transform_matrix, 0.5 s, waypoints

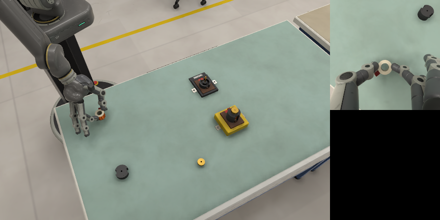R 526 -106 60, 45 13 -88, 28 -96 0, 29, tips 0 -28 175, 30 103 173, 0 25 177, -30 104 172. Base. Camera 1124 -274 912, -41 36 -84, 69 72 -3
matrix: 0.847 0.280 0.453 0.526 0.247 -0.960 0.132 -0.106 0.472 0.000 -0.882 0.060; gripper: 0.029; thumb: 0.000 -0.028 0.175; index: 0.030 0.103 0.173; middle: 0.000 0.025 0.177; ring: -0.030 0.104 0.172
base: 0.000 0.000 0.000

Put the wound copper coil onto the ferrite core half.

matrix: 0.830 0.336 0.444 0.594 0.298 -0.942 0.156 -0.009 0.471 0.003 -0.882 0.079; gripper: 0.015; thumb: 0.000 -0.005 0.166; index: 0.030 0.095 0.176; middle: 0.000 -0.009 0.162; ring: -0.030 0.098 0.175
